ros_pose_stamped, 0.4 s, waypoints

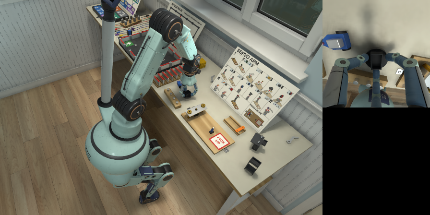R 358 136 791, 1 0 -100, -19 -98 0, 43, tips 0 -29 147, 28 17 147, -23 13 147. Base. Camera -189 -667 1734, 28 60 -75, 91 -41 2
pose: {position: {x: 0.3575, y: 0.1365, z: 0.7907}, orientation: {x: 0.995, y: -0.095, z: 0.004, w: 0.001}}
gripper: {position: 0.0431}
thumb: {thumb_x: 0.0000, thumb_y: -0.0291, thumb_z: 0.1470}
index: {index_x: 0.0277, index_y: 0.0171, index_z: 0.1473}
middle: {middle_x: -0.0234, middle_y: 0.0134, middle_z: 0.1465}
base: {forward: 0.0000, left: 0.0000, turn_left: 0.000}

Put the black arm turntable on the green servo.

pose: {position: {x: 0.3535, y: 0.1149, z: 0.8396}, orientation: {x: 0.994, y: -0.108, z: 0.005, w: 0.001}}
gripper: {position: 0.0277}
thumb: {thumb_x: 0.0000, thumb_y: -0.0211, thumb_z: 0.1443}
index: {index_x: 0.0166, index_y: 0.0095, index_z: 0.1436}
middle: {middle_x: -0.0155, middle_y: 0.0090, middle_z: 0.1433}
base: {forward: 0.0000, left: 0.0001, turn_left: 0.000}
